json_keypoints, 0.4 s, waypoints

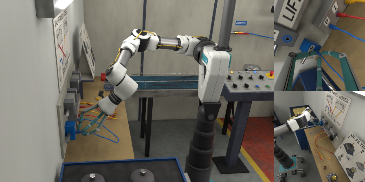R 642 264 997, 67 9 -74, -73 -9 -68, 17, tips 0 -18 199, 12 7 200, -11 7 199. Base. Camera 427 1265 1656, -2 -91 -41, -100 0 4
{"arm": {"points": [561.6, 253.1, 1085.7, 655.5, 265.4, 1009.7, 628.4, 262.0, 984.6], "thumb": [0.0, -18.0, 199.3], "index": [12.1, 6.8, 199.8], "middle": [-11.0, 6.7, 199.3]}, "base": [0.0, 0.0, 0.000]}

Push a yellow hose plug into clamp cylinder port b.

{"arm": {"points": [544.4, 242.6, 1108.7, 638.6, 251.9, 1032.7, 611.3, 249.3, 1007.6], "thumb": [0.0, -17.2, 199.1], "index": [11.8, 6.7, 199.8], "middle": [-10.8, 6.7, 198.9]}, "base": [-0.1, -0.1, 0.000]}
